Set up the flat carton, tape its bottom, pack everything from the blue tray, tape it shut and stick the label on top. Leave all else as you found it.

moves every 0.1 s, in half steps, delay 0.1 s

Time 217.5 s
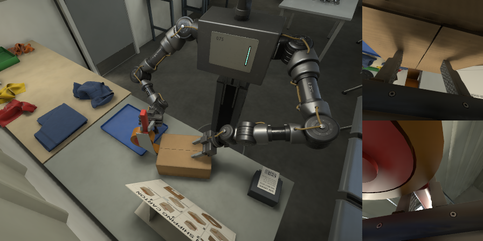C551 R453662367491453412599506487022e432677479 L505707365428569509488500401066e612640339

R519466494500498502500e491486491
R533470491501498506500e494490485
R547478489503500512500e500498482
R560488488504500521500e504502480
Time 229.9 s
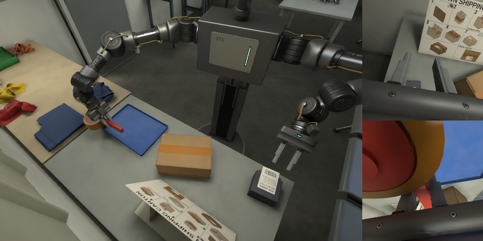C551 R393707409539588474555500584022e413618465 L578657316450558435421500561037e674598355

B533501522
L499506488 B546501531
R500504486 L500508486 B555502536
B557502537
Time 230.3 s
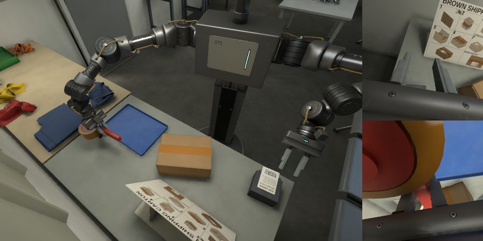C551 R391706389541588476550501587022e409618446 L582656307454557432417500556037e675598350

R502496498 B554502536
B546501530
B533501521
B518500512
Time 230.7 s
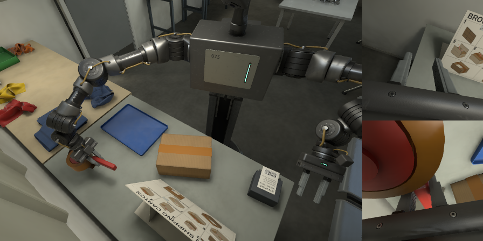C551 R392707346543588482540500592022e403618403 L590657286462558428412500547037e679598340

R497494510 L501496508
hold
hold
hold
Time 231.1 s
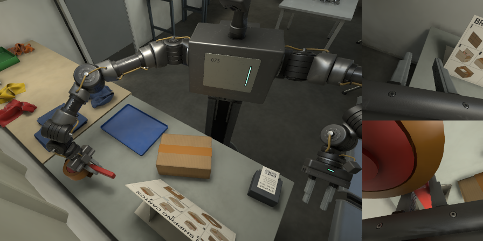C551 R392707342543588482539500592022e403618401 L591656285463558427411500546037e679598340

R501500494
hold
hold
hold
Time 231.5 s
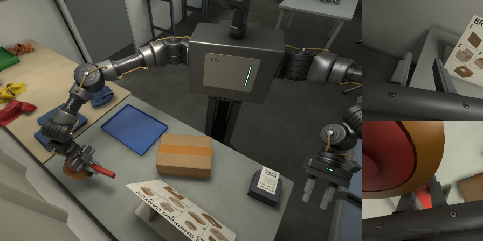C551 R392707342543588482539500592022e403619401 L591657284463558427411500546037e679598340

hold
L500500500
R500512498
R498558498
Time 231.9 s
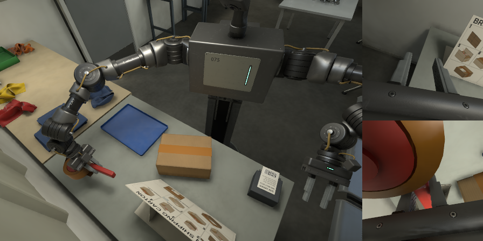C551 R392707343543588482539500592022e403618402 L591656285463558427411500546037e679598340

R494600497
R494610499500502502500
R494594497
R496568500
